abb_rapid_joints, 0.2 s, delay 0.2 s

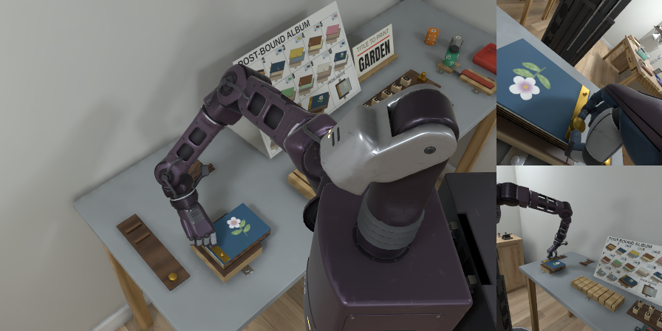R joints 67 64 -118 80 -51 58 47, 308 -328 858, 0 -1 -100, -56 83 0, 7, tips 14 25 90, 15 52 91, 6 36 56, -8 33 50, -18 33 46. Torso joints 804. Base. Camera 214 313 1895, -1 -64 -77, -100 2 0
MoveAbsJ [66.6,64.2,-118.5,80.1,-50.7,58.2,47.4], vmax, fine, tool0;
g_MoveTo 7.0;
Set_thumb [14.0,24.5,90.3];
Set_index [15.1,51.8,91.3];
Set_middle [5.5,36.5,55.9];
Set_ring [-8.2,33.5,50.5];
Set_little [-17.8,33.1,45.8];
Set_torso [803.7];
Set_base [0.0,0.0,0.0];

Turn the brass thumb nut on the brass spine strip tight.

MoveAbsJ [57.3,76.9,-113.3,91.6,-31.6,27.7,67.8], vmax, fine, tool0;
g_MoveTo 0.0;
Set_thumb [15.0,28.9,88.2];
Set_index [16.1,45.0,88.7];
Set_middle [5.5,37.0,53.3];
Set_ring [-8.2,34.0,48.5];
Set_little [-17.9,34.3,43.1];
